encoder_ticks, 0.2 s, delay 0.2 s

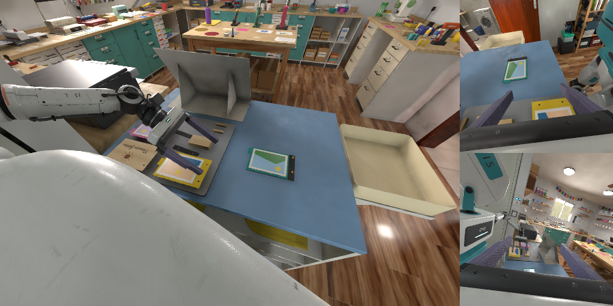R joints 57 52 -6 89 -41 90 -48, 425 -228 450, 2 100 -7, 99 0 16, 128. L joints 67 99 -86 117 -39 51 -84, 359 281 90, 23 -76 -61, -96 -28 0, 126. Torso joints 367. Base. Head 34 50. Camera 134 43 472, 54 36 -76, 55 -83 0
2696,2638,1977,3056,1580,3069,1505,128,2810,3172,1071,3376,1601,2629,1096,126,367,0,0,2048,2431,2614

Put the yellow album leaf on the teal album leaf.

2697,2637,1976,3055,1579,3069,1505,128,2794,3281,1017,3310,1681,2733,911,126,367,0,0,2048,2430,2613
